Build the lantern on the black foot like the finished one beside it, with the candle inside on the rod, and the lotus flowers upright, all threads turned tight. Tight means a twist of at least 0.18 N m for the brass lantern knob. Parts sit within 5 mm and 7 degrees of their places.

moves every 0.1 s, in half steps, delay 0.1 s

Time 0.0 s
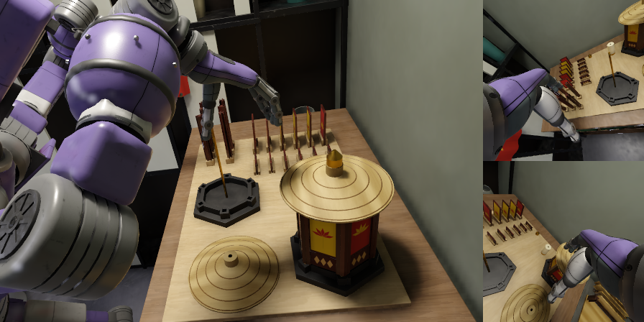C533 R488564378500600500595500532096t515488623i521606624m504606625r487607622e452549303 L431568451500600500405500468096t515512623i521394624m504394625r487393622e361554492

hold
R500496500 L500496500
R498484501e501494504 L500484500e513502502
R497468499e502484506 L497470499e521496501
R500456500e500472506 L497458499e523486499
R500452500499500498500e499466509 L500452500e524480496
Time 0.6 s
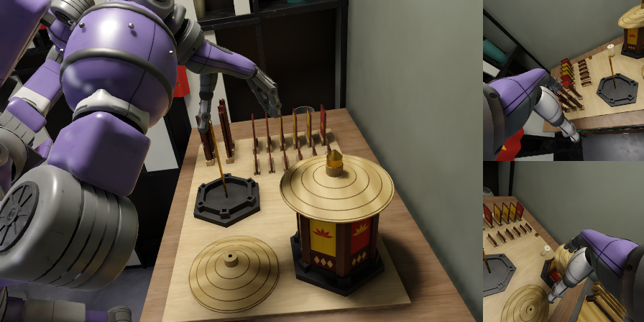C533 R487559378500600500595500532096t515488623i521606624m504606625r487607622e452548304 L430564450500600500405500468096t515512623i521394624m504394625r487393622e363553492

R498450501e498464507 L500450500502500499500e522476495
R500454500e497462503 L500454500e514474498
R500456500e496460501 L500458500e508470498
R500454500e494458502 L500456500e508466498
R500456500e494460502 L500456500e507468496
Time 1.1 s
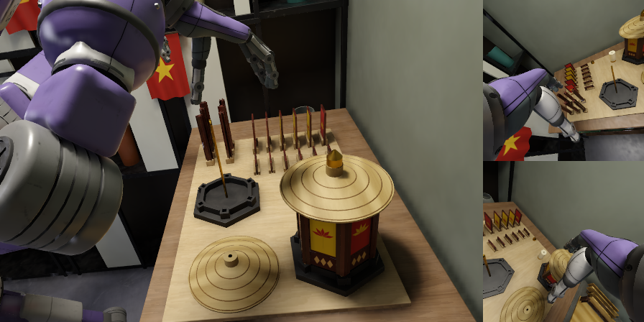C533 R487547378501600500595499532096t515488623i521606624m504606625r487607622e452538305 L430551450501600501405501468096t515512623i521394624m504394625r487393622e368547491

R500458500e494462502 L500458500499500498500e507470496
R500462500e496464499 L500462500e503472497
R500458500e493458498 L499458498e504466494
R500456500e491454499 L500454500e506464494
R500460500e491456499 L500458500501500502500e506466494
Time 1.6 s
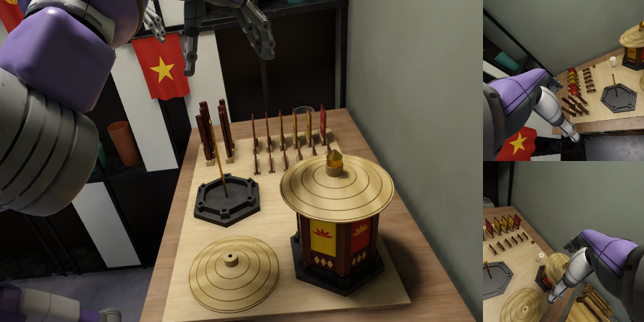C533 R487535378501600500595499532096t515488623i521606624m504606625r487607622e450527306 L430539450502600500405502468096t515512623i521394624m504394625r487393622e369538490

R502470499e491460497 L503468501e500470494
R503484501501500502500e493474498 L503484501e501486496
R504500501 L503498501499500503500e507500496
L502504499e510506497
Le506502498
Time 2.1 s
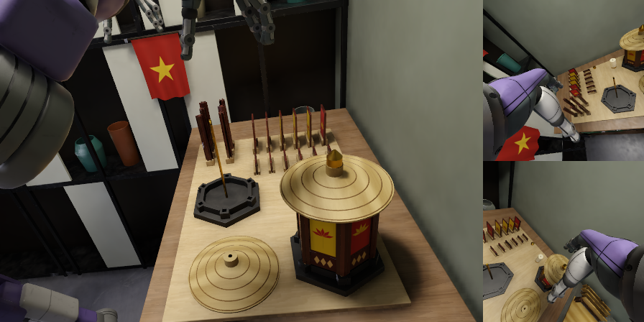C533 R488531378500600500595500532096t515488623i521606624m504606625r487607622e448519305 L431534451500600500405500468096t515512623i521394624m504394625r487393622e371533488

hold
hold
B501500498
B505501489
B511503473
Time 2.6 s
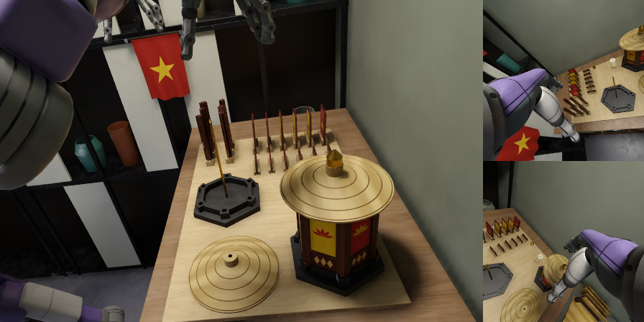C533 R488530377500600500595500532096t515488623i521606624m504606625r487607622e448519305 L431534450500600500405500468096t515512623i521394624m504394625r487393622e371533488

B518505456
B525506441
B528507435
B528507434
B526506437
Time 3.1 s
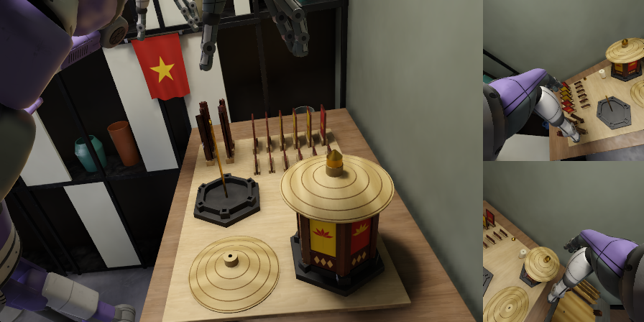C533 R498531357500600500599500514096t515488623i521606624m504606625r487607622e446519295 L456534439500600500401500486096t515512623i521394624m504394625r487393622e400533488

B522505448
B515504465
B507502482
hold
hold
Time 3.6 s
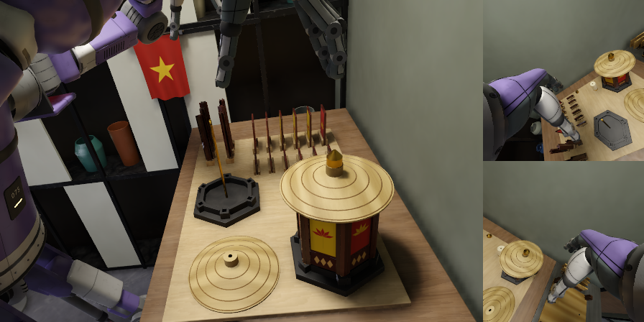C533 R503531340500600500600500500096t515488623i521606624m504606625r487607622e442519285 L473534428499600500400499500096t515512623i521394624m504394625r487393622e428533483

hold
hold
hold
hold
hold
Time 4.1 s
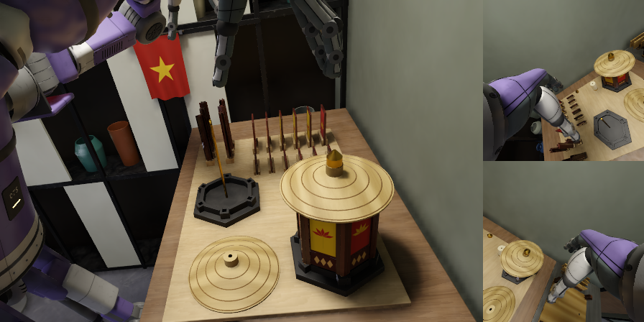C533 R502530341500600500600500500096t515488623i521606624m504606625r487607622e442519285 L472534428500600500400500500096t515512623i521394624m504394625r487393622e427533483

hold
hold
hold
hold
Li501500500m501500500r500516501
Li502500500r500544493
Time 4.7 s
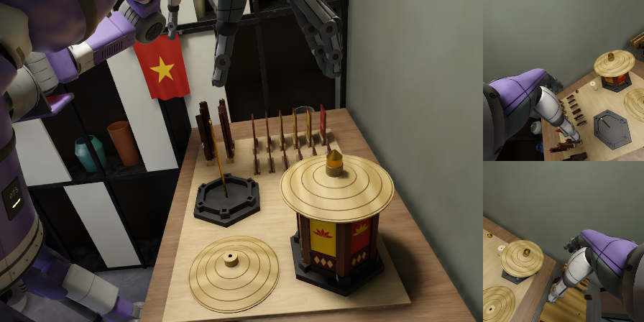C533 R502530341500600500600500500096t515488623i521606624m504606625r487607622e442519285 L472534428500600500400500500096t515512623i521394624m504394625r487393622e428533483

Lm502500500r502563465
Li502500500r503549448
Lr502521456
Lr501504479
Lr500501493
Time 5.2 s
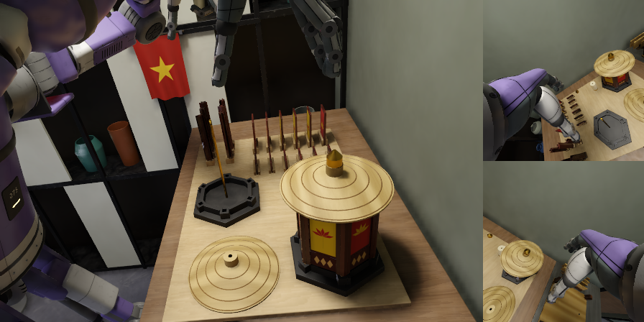C533 R502530341500600500600500500096t515488623i521606624m504606625r487607622e442519285 L472534428500600500400500500096t515512623i524395624m506394625r490459572e428533483

Lt500499500i500504501m500502500r500501496
R496504506 L504504499498500501500t500493501i500510501m500507500
R490508514500498500500 L511512496496502499500t500489501i500514501m500512500r500499498e492504507
R478522530500496500500 L525528494492502501500t500485501i500512500m500512500e490514509
R463536548500494500500 L539548491487504500500t500487500i500510500m500512500
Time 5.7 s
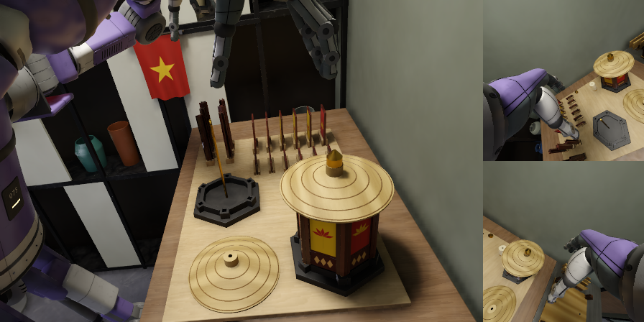C533 R501531342500600500600500501096t515488623i521606624m504606625r487607622e442519285 L473535427500600499400500500088t515506624i524405626m506400625r490460567e427534483

R453550562500494500500 L553566489483506499500t500495500i500504500m500505500
R448556567500492500500 L561576487481508500500t500495500i500503500m500505500
R444564573501492502500 L565586485479508500500t500495500m500501500
R444564573501492502500 L565586485479506500500t500488500i500504500m500504500r500500498
R443562571500492500500 L565584485479506500500t500499500i500500499m500501500r500501500
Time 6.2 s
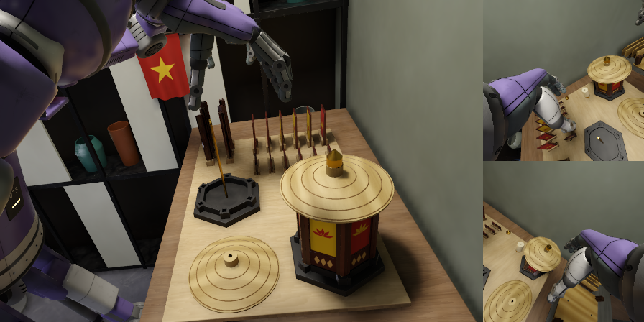C533 R489544358501600500600499507096t515488623i521606624m504606625r487607622e445523288 L486552423498599484400499506065t515493624i524414626m506412625r490460566e425545485

R442564573500492500500 L566586483477508501500i500499500m500502500r500500501
R442564573501492502500 L567588485477508501500i500498500r500500501e505544488
R444562573501492502500 L567588485479508500500
R448558567500492500500 L566584483479506500500
R453556562500492500500 L566586483479506500500
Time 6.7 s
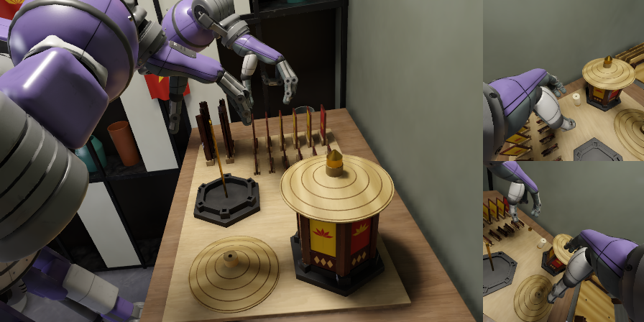C533 R474561377500600500599500514096t515488623i521606624m504606625r487607622e451528299 L503574419495594466401499513063t515492624i524414625m506414625r490460566e426557482

R464542545 L566586483477506501500
R478528528501496502500 L568588482478508503500
R490514514 L568588482478508503500
L568588482480506502500
R500500500500500500500 L563582482482506502500
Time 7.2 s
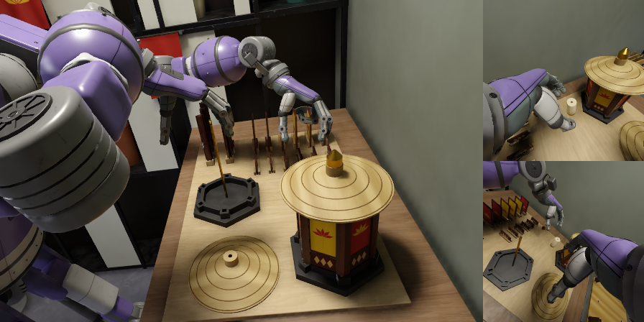C533 R466570387500600500598500518096t515488623i521606624m504606625r487607622e455532308 L522599413488584447402499521063t515492624i524414625m506414625r490460566e435571467

L558578479482506504500
L542562480486504502500
L527550481490502501500
L515528487
L506512492
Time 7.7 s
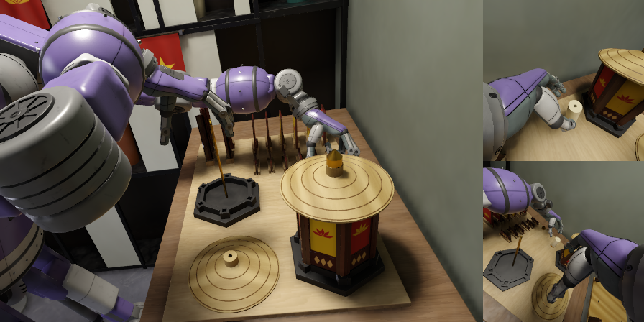C533 R466570387500600500598500518096t515488623i521606624m504606625r487607622e455532309 L533615409484577438403499525063t515492624i524414625m506414625r490460566e444573451

L501502497
L499502498
hold
hold
hold
L496510489500502500500t500495500i500505500m500504500
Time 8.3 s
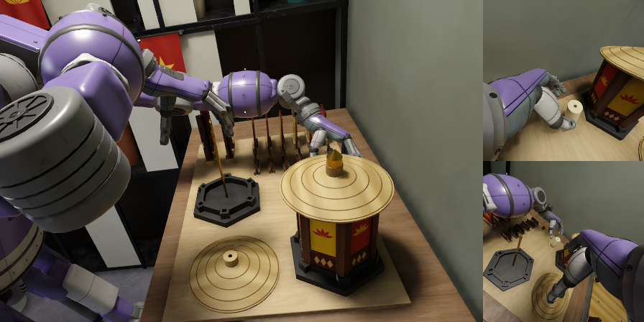C533 R466570387500600500598500518096t515488623i521606624m504606625r487607622e455532308 L533616407484577438403500525063t515492624i524414625m506414625r490460566e445573449

L493522477m500505500
L493528473t500495500i500505500m500505500
L494530475t500496500i500505500m500505500
L496522482t500496500i500505500m500505500
L496516487t500496500i500505500m500505500
